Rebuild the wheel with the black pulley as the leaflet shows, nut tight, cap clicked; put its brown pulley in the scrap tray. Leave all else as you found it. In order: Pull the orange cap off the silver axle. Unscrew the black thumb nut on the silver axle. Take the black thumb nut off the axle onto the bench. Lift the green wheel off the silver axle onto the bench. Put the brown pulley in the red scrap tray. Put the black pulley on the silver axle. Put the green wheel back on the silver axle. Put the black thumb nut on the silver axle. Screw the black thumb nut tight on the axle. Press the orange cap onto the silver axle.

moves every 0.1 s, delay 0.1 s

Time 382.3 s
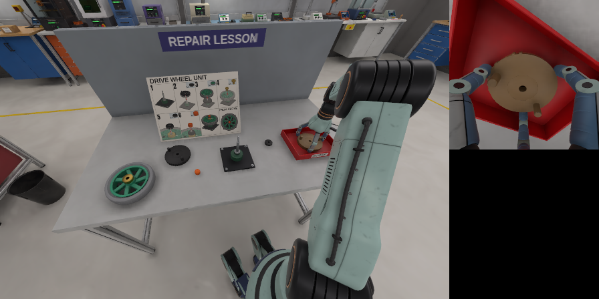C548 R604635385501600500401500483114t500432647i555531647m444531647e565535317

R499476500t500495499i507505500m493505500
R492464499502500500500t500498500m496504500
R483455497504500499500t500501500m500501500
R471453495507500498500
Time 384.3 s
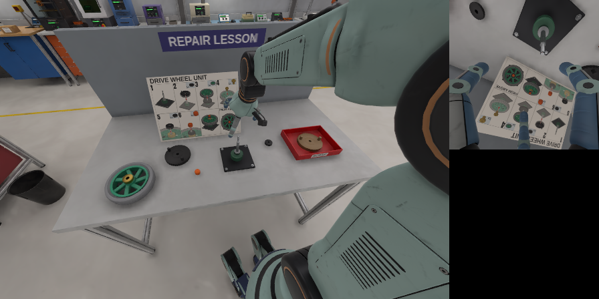C548 R506593373487590541402494482129t500427647i563536647m437536647e539510268

R440517494490499501500
R439520495488499499500
R440522495488499498500
R442525495488499497500
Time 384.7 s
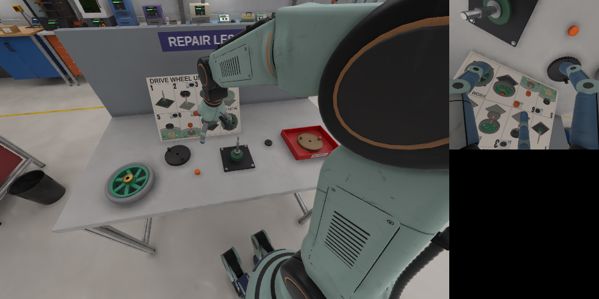C548 R479600369486595527402491482129t500427647i563536647m437536647e531514281

R442527495487499495500
R445529495488499494500
R449530495489500494500
R459526496492500495500
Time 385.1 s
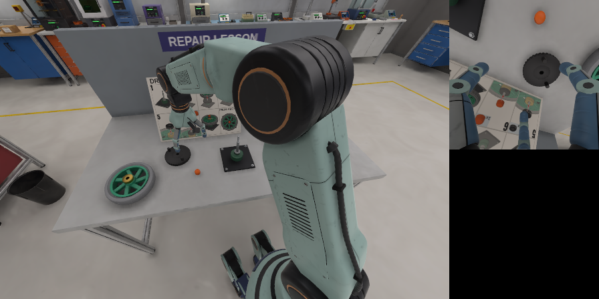C548 R455611366494599509402495482129t500427647i563536647m437536647e514526297

R473519498495500496500
R487512498497500498500
R496507500
R500503500
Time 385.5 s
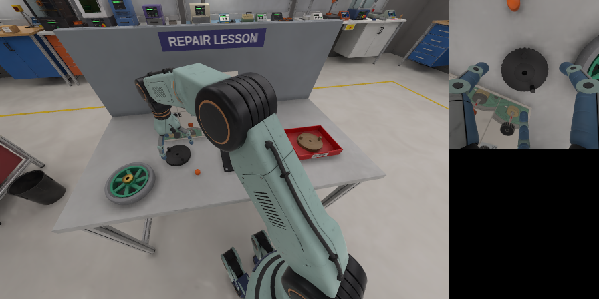C548 R442620365501600500401501483129t500427647i563536647m437536647e502538305

R500501500
hold
hold
hold
R501513499t500495500i505503500m496503500
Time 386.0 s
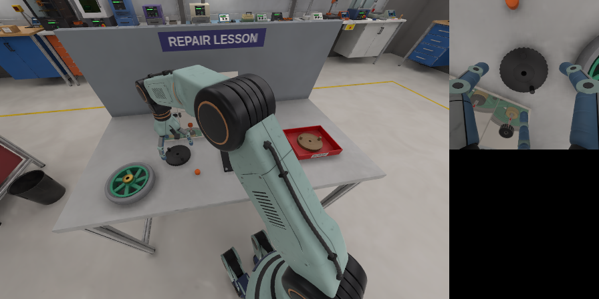C548 R442621365500600500401500483129t500427647i563536647m437536647e501538305

R502526498
R501530499t500496500
R500527500
R500520500
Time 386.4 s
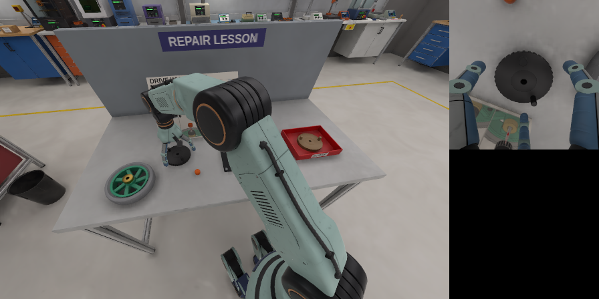C548 R442631364500600500401500483140t500422647i568539647m433539647e500539306

R501512500
hold
R500501500
hold
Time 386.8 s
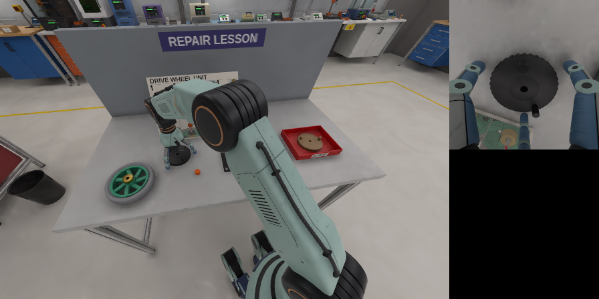C548 R442635364500600500401500483140t500422647i568539647m433539647e499541307

hold
Rt500507500i495498500m505497500
Rt500513500i490495500m510494500
Ri491495500m510494500
Rt500507500i491495500m509494500
Rt500504500i491495500m510494500
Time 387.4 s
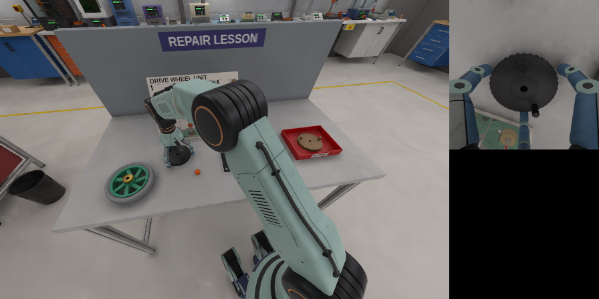C548 R442635364500600500401500483117t500434647i558534647m443533647e499541307

Rt500501500i491495499m499501500
Rt500498501i497498501m505497501
Rt500508502i486492501m517490501
Rt500519501i477486499m530483498
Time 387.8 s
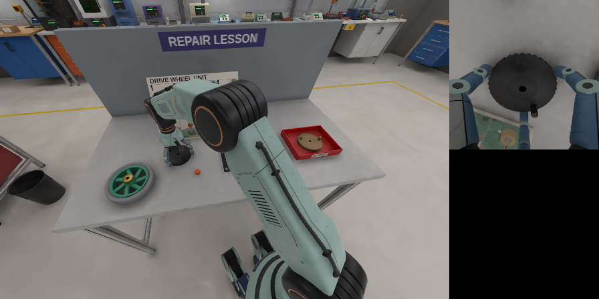C548 R442635364500600500401500483113t500433647i554531647m444532647e499541307

Rt500523500i472485498m531482497
Rm530482497
R500496500m529481497
R501491500m529480497
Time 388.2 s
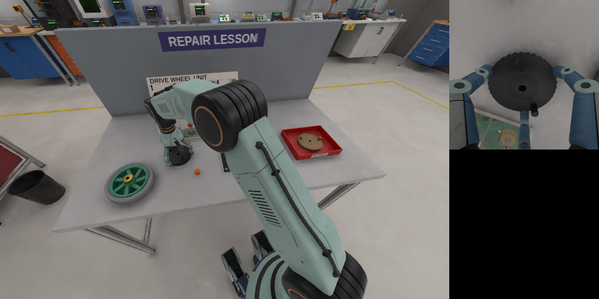C548 R442635364500600500401500483109t500435648i552530647m447532647e499541307

R507481500i473485498m528480497
R514470500
R526460499
R537455498
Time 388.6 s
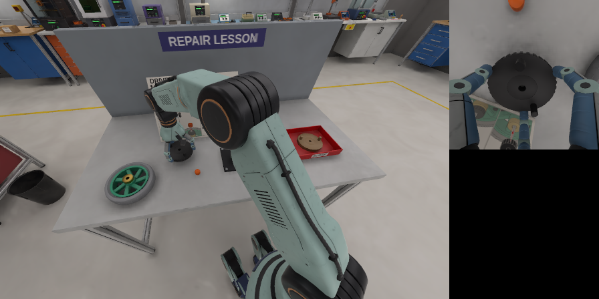C548 R447626364500600500401500483109t500434647i552530647m446531647e503537305

R545456498i474485498m528479497
R549461499
R553467499
R555472498
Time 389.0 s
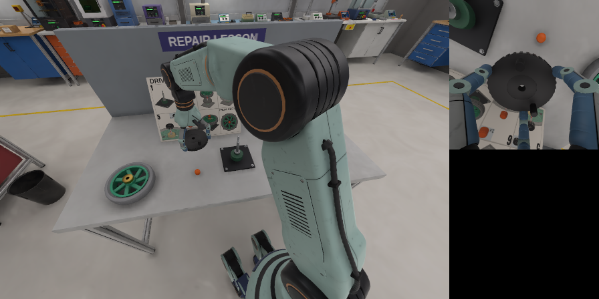C548 R467607364499600500401500483109t500434647i552529648m446530647e516525297

R558477498
R560483498
R561489498
R559494498i476485498m528479497
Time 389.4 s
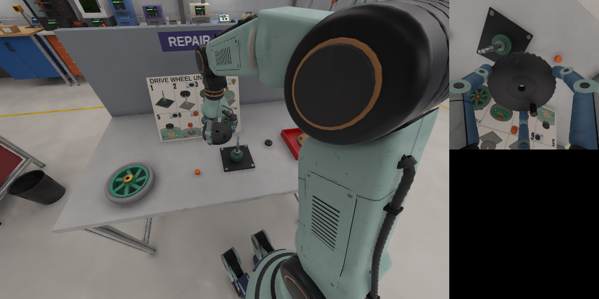C548 R493599363499600500401499483109t500434647i552529648m446530647e529516288

R546499498
R533501499
R517501500
hold
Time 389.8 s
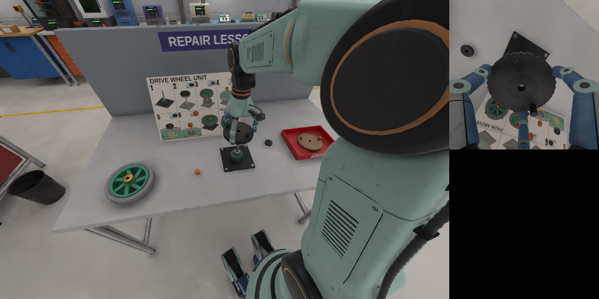C548 R511598362499600500401499483109t500434647i552529648m446530647e534513281

hold
hold
R498503499i476484498m527478497
R496507499
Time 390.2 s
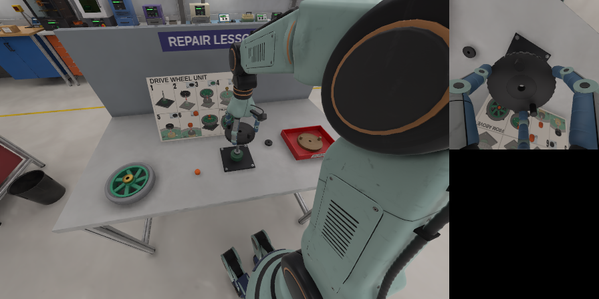C548 R511598362500600500401500483109t500434647i552529648m446529647e535513281

R497509499
R499511499
R500514500
R500516500t499524501i478484498
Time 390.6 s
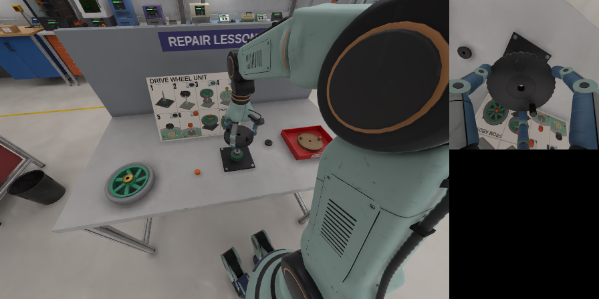C548 R510603362500600500401500483109t500433647i551528648m445529647e534514282

R500518500
R500517499
R500510500
hold
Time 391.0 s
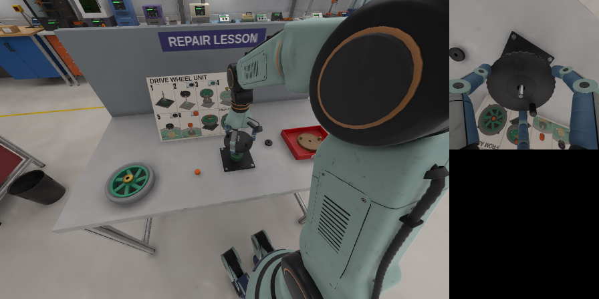C548 R510610361500600500401500483109t500432647i552528648m446528647e533514285

hold
Rt499525501i478485498m526478497
R500501500
R500511500
R500522500
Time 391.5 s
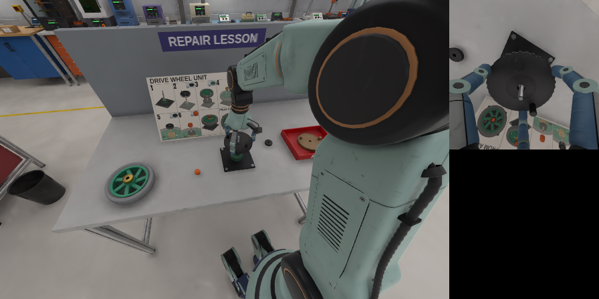C548 R510611362500600500401500483109t500432647i552527648m446528647e533515285

R500526501t499525500i479486498
R500523500
R500517500
R500511500
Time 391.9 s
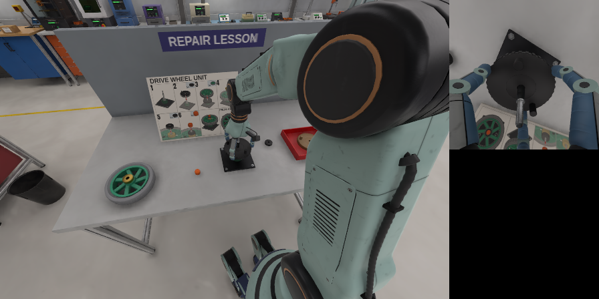C548 R510621362500600500401500483109t500432647i552527648m446528647e532516289

R500505500t499524501i480486499
Rt499525501
hold
hold
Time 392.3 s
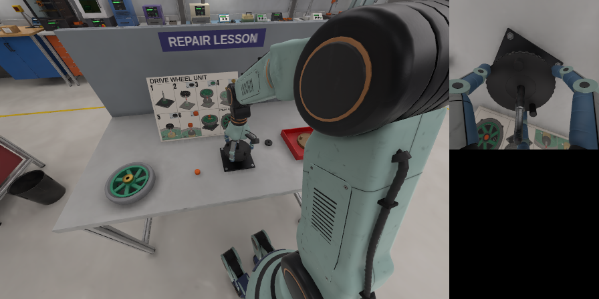C548 R510623362500600500401500483110t500432647i552528647m445528647e532517290

R501503500t499513501i490493500m513488500
R501501500t500499500i500500501m500500501
Rt500498500i502501500m498501500
R500499500t500496500i503502500m497502500
R500493500t500492500i510506500m492505500
R499483500t500488500i518512499m484511499
R495468498502498501500t500492500i514510499m487509499
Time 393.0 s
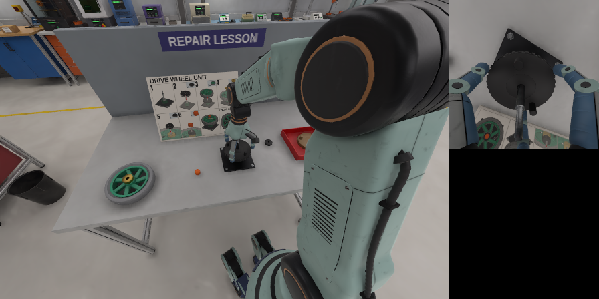C548 R510622361500600500401500483120t500427647i557530648m441531647e532516289

R488456495505495502500t500495500
R475456488511490504500t500499500m499502500
R462462482516485506500
R451473477519482508500
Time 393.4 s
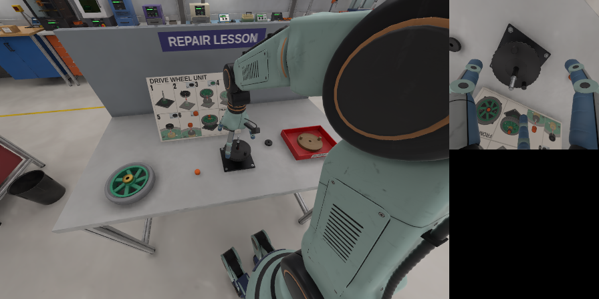C548 R504605359497600509403499475142t500417647i571540647m428540646e535512277

R445484476520479509500m501500500
R443494475518478509500
R442501475515478508500
R442506476511478505500
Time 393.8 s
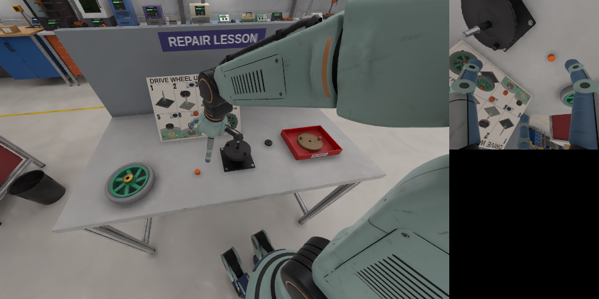C548 R480597350479592533415500447142t500417647i571540647m429541647e542509264

R440510475508478503500
R441514476504478499500
R441516476502478496500
R441517477499479492500
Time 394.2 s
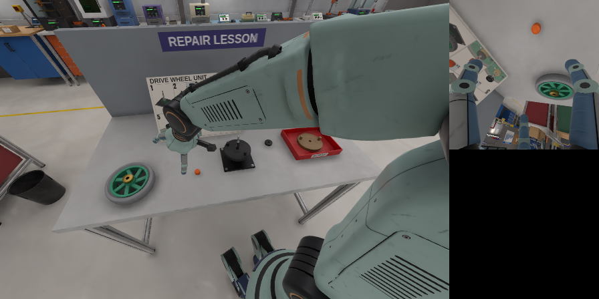C548 R454600339465587535437506423142t500417647i571540647m429541646e539510269

R442519478496479489500
R441521479493479486500
R442522479492479483500
R443523479491479481500
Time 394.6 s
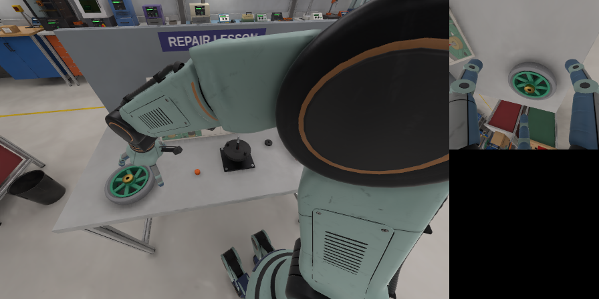C548 R429608328471594520466510406142t500417647i571540647m429541646e518516280

R446523480491481481500
R457520484492485485500
R469515489494489489500
R485509495497494495500
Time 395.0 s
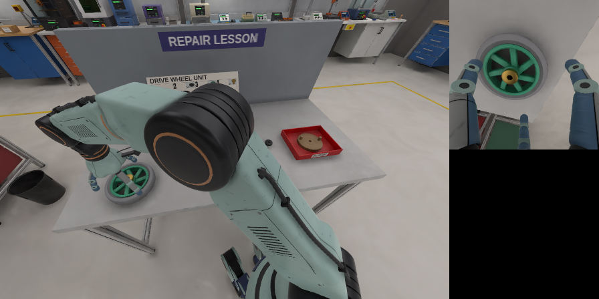C548 R407618319495600503496503400142t500417647i571540647m429541646e489536287

R496506498
R501503500
R500502501
hold
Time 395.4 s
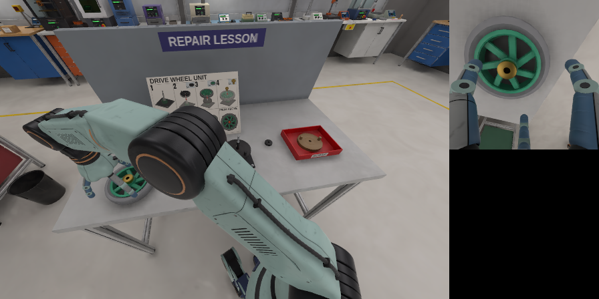C548 R403620318500600500501500400142t500417647i571540647m429541646e483542287

hold
hold
R502510502500499500500
R503522503500498500500
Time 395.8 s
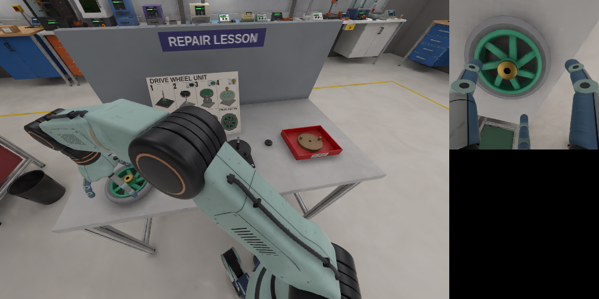C548 R403621318500600500501500400142t500417647i571540647m429541646e483542287

R502527503
R501525501
R500518500
R500510500
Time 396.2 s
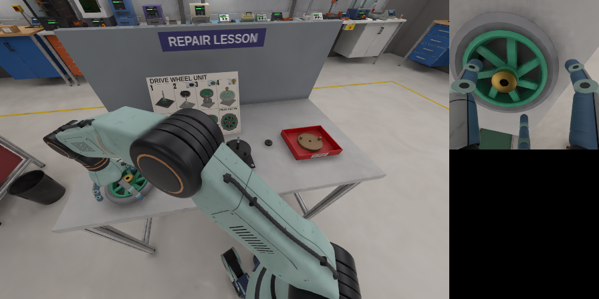C548 R404631319500600500503500400142t500417647i571540647m429541646e482544289

R500504500
hold
R500500500
hold
Rt500506500i495498500m505497500
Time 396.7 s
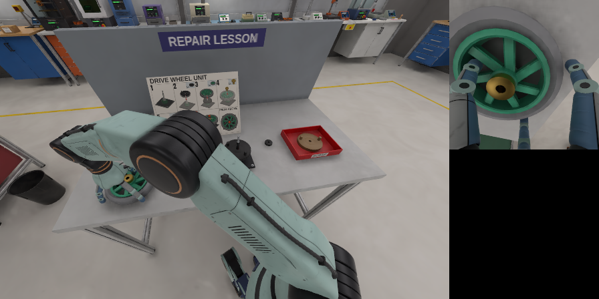C548 R404634319500600500503500400142t500417647i571540647m429541646e481545289

Rt500513500i490495500m511494500
Ri490495500m510494500
Rt500509499i491495499m510495499
Rt500501501i495497501m506497501
Rt500511503i480488503m521488503
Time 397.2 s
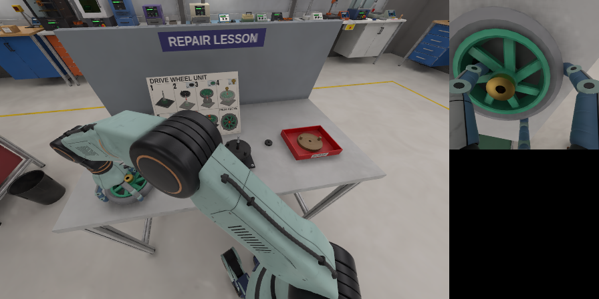C548 R404634319500600500503500400128t500428647i562536647m438536646e481545289

Rt500524504i465480502m536479501
Rt500529503i460478500m540477499
Ri461480499
R500496501
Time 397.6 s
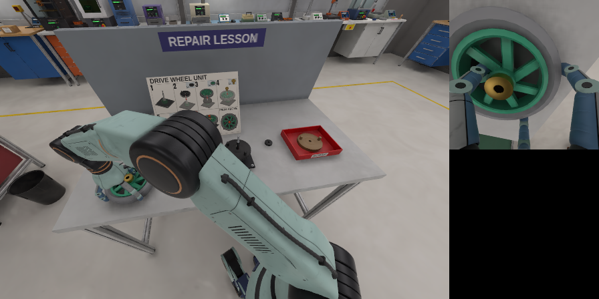C548 R404634319500600500503500400122t500430648i560533648m440534647e481545289

R502492501m539477498
R509486503500501500500
R519481506500503500500
R532474511500506500500
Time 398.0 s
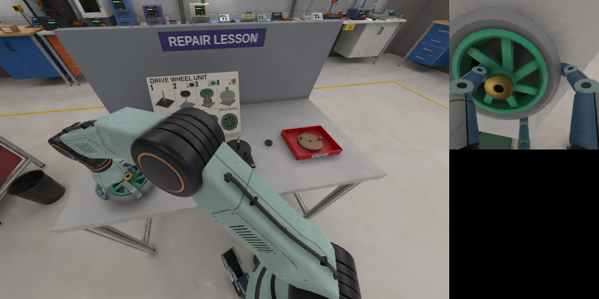C548 R405631319500600500502500400122t500430649i560533648m440534647e483543289

R543469515500508500500
R548469516500509500500
R549471516501509499500
R550472517501509499500
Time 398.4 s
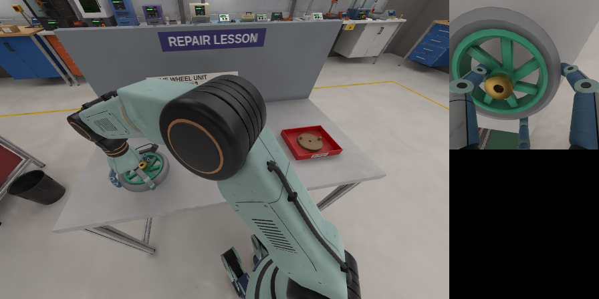C548 R422619325499600499491499400122t500430649i560533648m440534647e497530289

R551473518500509499500
R551475517500509499500
R552477517500510499500
R554477518501510499500t500527501i462482498m539477498
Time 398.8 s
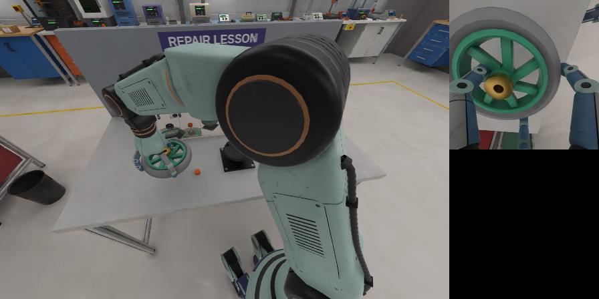C548 R441609332499600499479499402122t500430649i559533648m440534647e513520286

R553479519501510499500
R553481519500510499500
R555483519500510499500
R556486519501510499500
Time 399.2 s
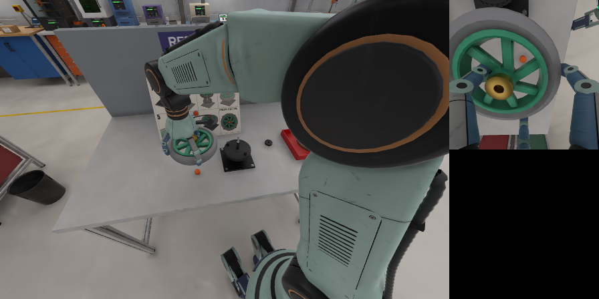C548 R468599341499600499462499407122t500430649i559534648m440534647e527514281

R555488519501510499500i462480498m540476497
R553492519501510499500
R551495518501510498500
R541499514501508498500
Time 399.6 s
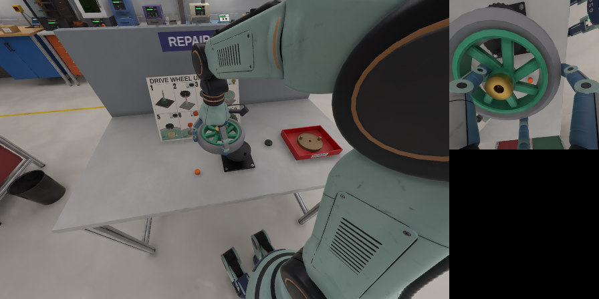C548 R492595349499600500449499414122t500430649i559534648m440534647e534512276

R528501510501505499500
R515501505
R505500501500501499500
R500499500
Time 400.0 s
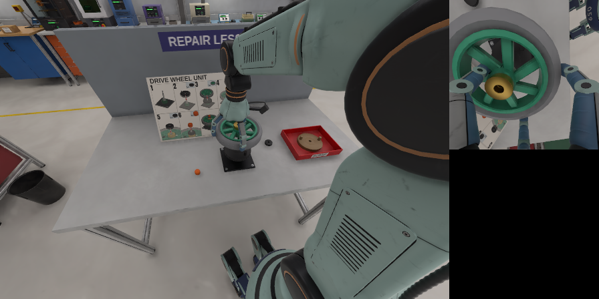C548 R505595354499600500442499419122t500430648i559534648m440534647e536511275

R500499501501500499500
R500499500
hold
R500499500
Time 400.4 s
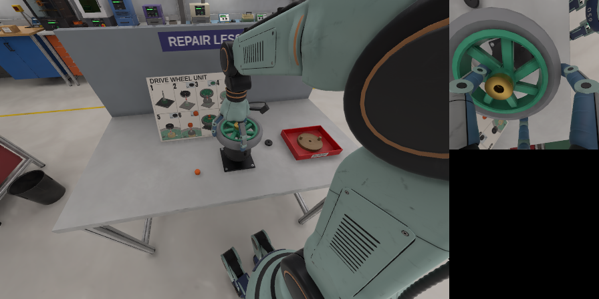C548 R505595354500600500441500419122t500430648i559534648m440534647e536511275

R501502501501501499500
R501506502501502499500
R501509501500502500500
R501511500
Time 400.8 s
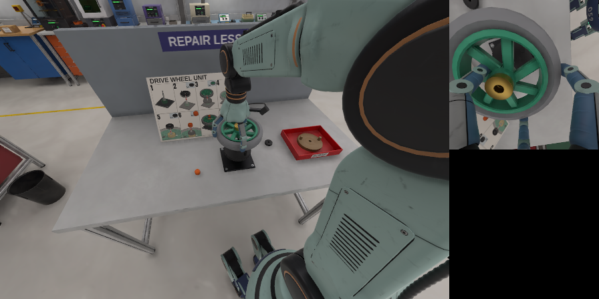C548 R506597354500600500440501420122t500430648i559534648m440534647e536511276

R500514500
R500517500
R500519500
R500521499
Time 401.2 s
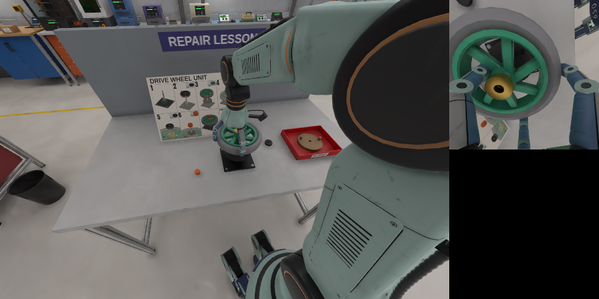C548 R506604354500600500439500420122t500430648i559534648m440534647e535512278

R500521500
R500519500
R500510500
hold
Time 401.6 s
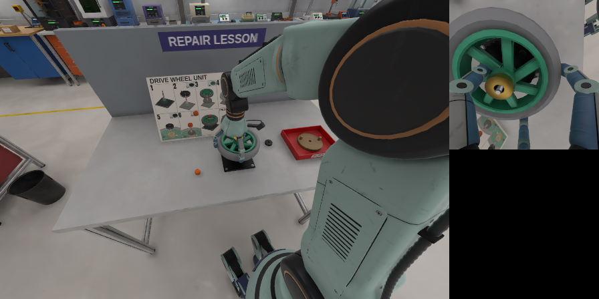C548 R506613354500600500439500421122t500430649i559534648m440534647e534513281

hold
Rt499525501i461481498m541475497
hold
R500501500
R500504500
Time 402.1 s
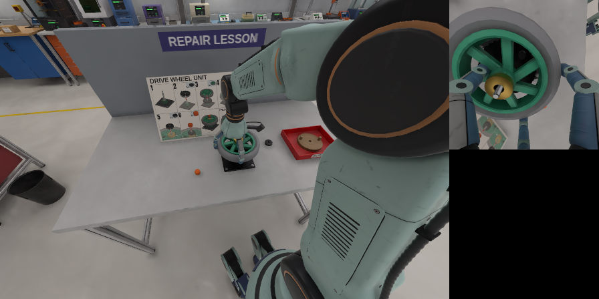C548 R506614354500600500439500421122t500430648i559534648m439534647e533513281

R500507500
R500508500
R500506500
hold
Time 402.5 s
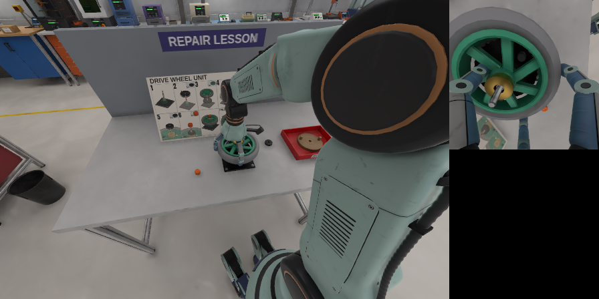C548 R506617354500600500439500421122t500430648i559534648m439534647e533514283

hold
Rt499513502i481490502m521488502
R501500500t500499500i500500501m500500501
Rt500498500i502501500m498501500
R500498500t500496500i503502500m497502500
R500490499t500489499i508505500m492505500
R500481500t500489498i509505499m491506499
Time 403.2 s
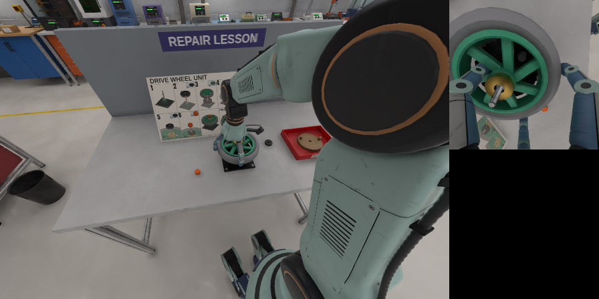C548 R506617354500600500439500421128t500428648i561535648m437535647e533514283

R500478500t500492498m495504500
R500480500t500498499m499501500
R500487500t500501500
Ri501501499
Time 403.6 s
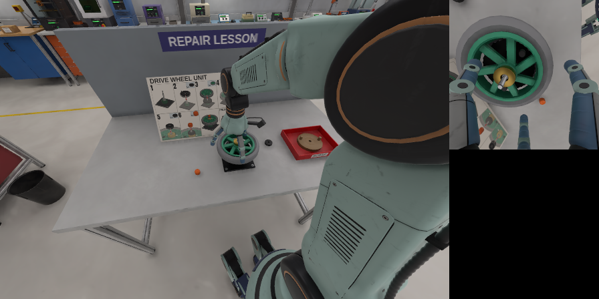C548 R506608354500600500439500421142t500417646i570540647m428541647e534513279

hold
hold
R509495505506500502500t500512500i490494500m510495500
R519489510513500505500
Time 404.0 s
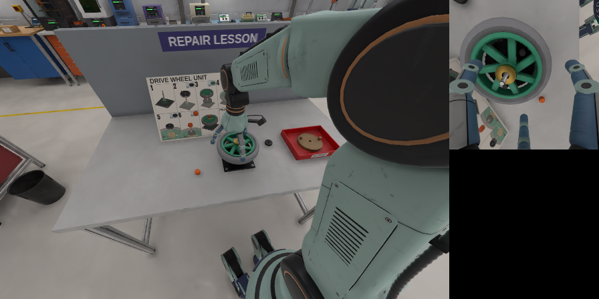C548 R506607355500600501439501420142t500419647i570541647m429540647e535512279

R529487515520500506500t500511500i490494500m509495499
R536490520523500505500t500507500i491495500m508495499
R543494525521500502500t500506500i491494500m509495500
R547498529516501499500t500505500i491494500m510494500
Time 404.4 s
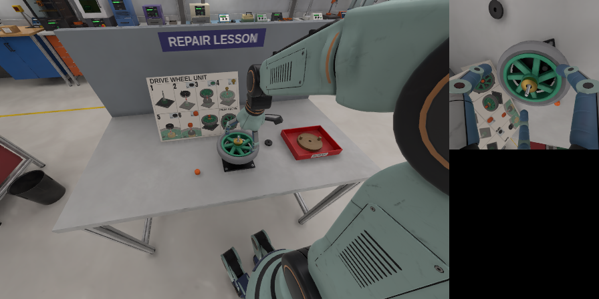C548 R517603362492596526439516423119t500432647i558534647m441534647e539509267

R547505531504501496500t500506500i491494500m510494500
R546512531493501495500t500507500i490495500m510494500
R544523531483501495500t500508500i490495500m510494500
R539531528478501496500t500508499i490494497m510494497
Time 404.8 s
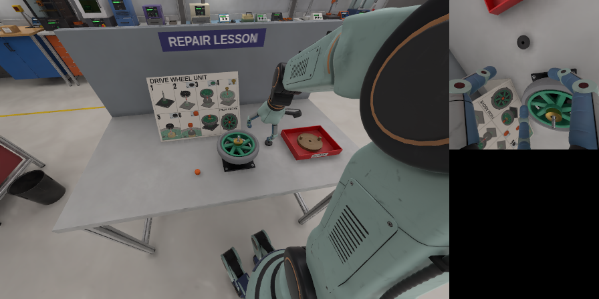C548 R540605376496595530439522424092t500441647i545526647m455526647e538511274

R531539522479500497500t500508500i490494493m510494494
R522543515484500498500t500508500i490494489m510494489
R513537509490500499500t500510499i495498494m505498494
R505526503496500500500t500512493i496498494m504498494
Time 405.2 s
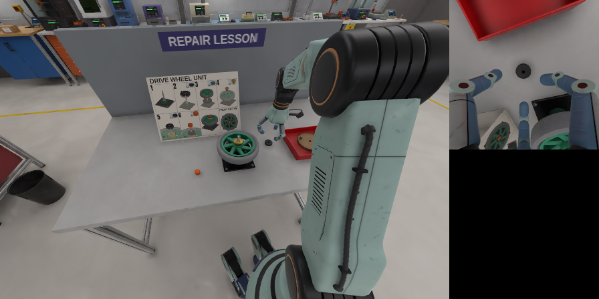C548 R552623384500600502439501420065t500452647i531518638m468518639e542522303

R501515500t500512489m503499496
R500507500t500510491i499499499m501499499
R499503500t500507499i492495496m508495496
R499502500t500497504i500500499m500500499
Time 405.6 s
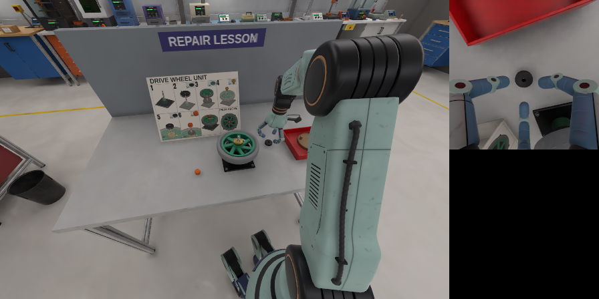C548 R553629385500600500440500420051t500466636i529517635m471517635e543526308

R500501500t500499499
Rt500500496
hold
hold
